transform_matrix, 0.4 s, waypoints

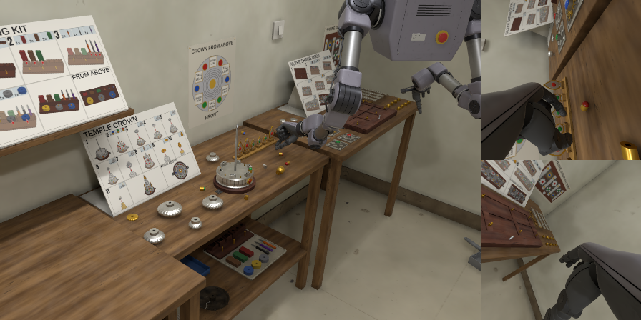R 308 -283 188, 12 -38 -92, 92 -30 25, 96, tips 15 -12 123, 26 105 124, 5 106 125, -16 106 122, -40 102 103. L 183 417 61, 12 71 -69, -99 14 -3, 17, tips 15 -24 124, 22 -69 125, 5 -44 74, -11 -40 66, -27 -37 59. Base. Camera -1541 937 888, 87 -18 -45, -18 -98 5
right matrix: 0.369 0.921 0.123 0.308 0.876 -0.300 -0.378 -0.283 -0.311 0.247 -0.918 0.188; gripper: 0.096; thumb: 0.015 -0.012 0.123; index: 0.026 0.105 0.124; middle: 0.005 0.106 0.125; ring: -0.016 0.106 0.122; little: -0.040 0.102 0.103
left matrix: -0.073 -0.990 0.117 0.183 -0.690 0.135 0.711 0.417 -0.720 -0.029 -0.693 0.061; gripper: 0.017; thumb: 0.015 -0.024 0.124; index: 0.022 -0.069 0.125; middle: 0.005 -0.044 0.074; ring: -0.011 -0.040 0.066; little: -0.027 -0.037 0.059
base: 0.000 0.000 0.000

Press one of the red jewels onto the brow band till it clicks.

right matrix: 0.369 0.921 0.123 0.308 0.876 -0.300 -0.376 -0.283 -0.310 0.246 -0.918 0.188
left matrix: 0.057 -0.977 0.207 0.199 -0.634 0.125 0.763 0.389 -0.771 -0.175 -0.612 0.053; gripper: 0.018; index: 0.023 -0.069 0.125; little: -0.028 -0.037 0.059
